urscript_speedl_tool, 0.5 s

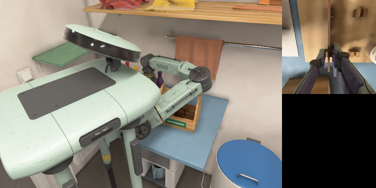R 9 744 1090, 0 100 0, 51 0 86, 14. Base. Camera 817, -4 56 83, 100 6 0

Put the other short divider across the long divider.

speedl(in_tool([0.000, 0.000, 0.002, 0.00, 0.00, 0.00]), a=5)
rq_move(255)
set_base([0.000, 0.000, 0.000])
